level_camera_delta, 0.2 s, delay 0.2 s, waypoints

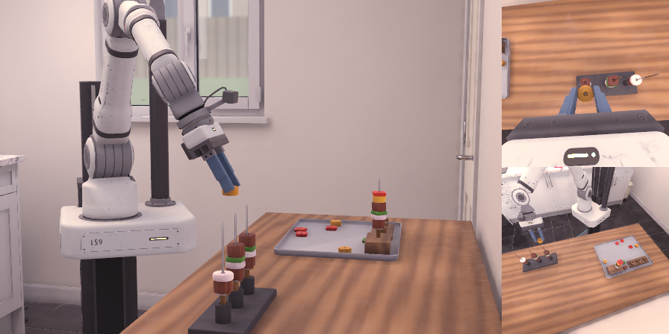R -40 202 1363, 48 87 -11, -24 1 -97, 31. Base. Camera 432, 0 12 99, 100 0 0

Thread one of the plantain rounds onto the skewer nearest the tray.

R531507495499499500499 B500500500
